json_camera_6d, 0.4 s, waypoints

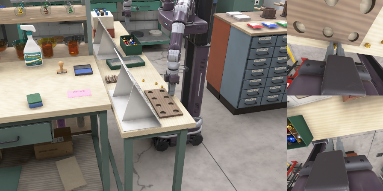R -139 -602 2504, -3 87 50, -27 -49 83, 13. L 159 -18 1704, -2 87 49, -26 -48 84, 13. Base. Camera 841, 2 -87 -49
{"right": {"position": [-0.139, -0.602, 2.504], "rotation": [-0.962, 0.114, -0.247, -0.271, -0.486, 0.831], "gripper": 0.013}, "left": {"position": [0.159, -0.018, 1.704], "rotation": [-0.964, 0.115, -0.239, -0.265, -0.481, 0.836], "gripper": 0.013}, "base": [0.000, 0.000, 0.000]}

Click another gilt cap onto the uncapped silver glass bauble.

{"right": {"position": [-0.139, -0.602, 2.504], "rotation": [-0.962, 0.114, -0.247, -0.271, -0.485, 0.831], "gripper": 0.013}, "left": {"position": [0.159, -0.018, 1.704], "rotation": [-0.964, 0.116, -0.239, -0.265, -0.480, 0.836], "gripper": 0.000}, "base": [0.000, 0.000, 0.000]}
